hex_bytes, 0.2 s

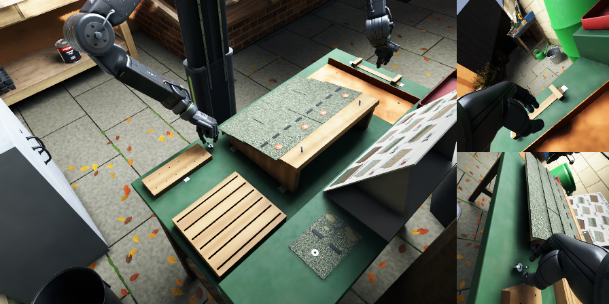R -125 768 711, 1 95 -31, 100 0 2, 13, tips 12 21 104, 13 57 105, 5 37 63, -8 34 55, -18 33 50. L 532 708 1007, 0 100 0, -76 0 -65, 20, tips 13 -23 104, 20 -55 105, 5 -56 105, -9 -34 56, -18 -33 50. Base. Camera 1625, -6 76 65, 100 8 0

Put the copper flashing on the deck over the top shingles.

800800800800800800D6D8008008008008008008008008008008008008008008007AC8379107FD8077F5C01800800800800800800800800800800800800800800800800800800
